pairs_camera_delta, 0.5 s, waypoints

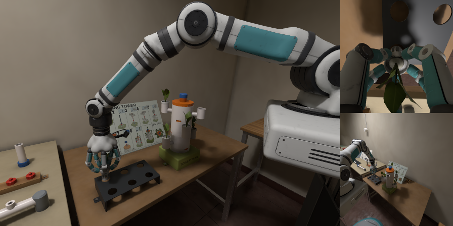R -264 217 624, -6 95 30, -21 28 -94, 38, tips 0 -27 146, 26 -8 146, 16 22 146, -16 23 147, -26 -9 146. Base. Camera 1254, 5 -95 -30

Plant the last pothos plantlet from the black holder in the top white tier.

position x=+76 y=-83 z=+11 rotation rx=-1.2 ry=+26.1 rz=+8.3 grip=-15 thumb thumb_x=+0 thumb_y=+9 thumb_z=-4 index index_x=-12 index_y=+3 index_z=-6 middle middle_x=-7 middle_y=-10 middle_z=-5 ring ring_x=+7 ring_y=-10 ring_z=-5 little little_x=+10 little_y=+4 little_z=-5
